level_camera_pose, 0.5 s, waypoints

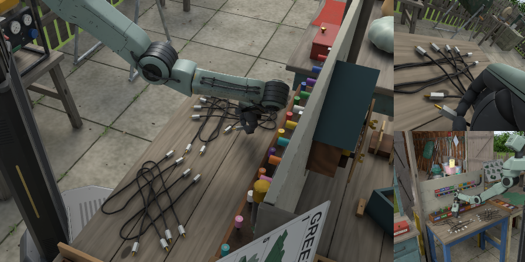R 163 943 1042, -5 100 0, -20 -1 98, 0, tips 22 44 129, 25 62 131, 8 54 76, -14 51 68. Base. Camera 980, 0 68 74, 100 0 0
R541736511495600500480499598000t500500500i500500500m500500500r500500500 B500500500

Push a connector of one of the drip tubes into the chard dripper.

R541738513511599500492501600000t505529480i506473477r500499500
